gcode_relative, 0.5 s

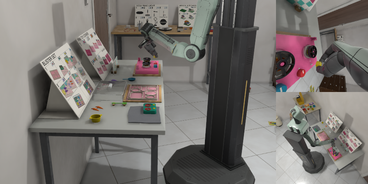R 91 -485 97, -59 7 -80, -12 -99 0, 8, tips 22 35 148, 23 71 150, 8 54 75, -13 51 67. Base. Camera 1319 1229 601, -50 -79 -35, -84 54 -1

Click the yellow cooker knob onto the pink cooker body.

G91 G1 X-0.7 Y1.9 Z-8.9 A0.0 B0.2 C-2.5 S0.0
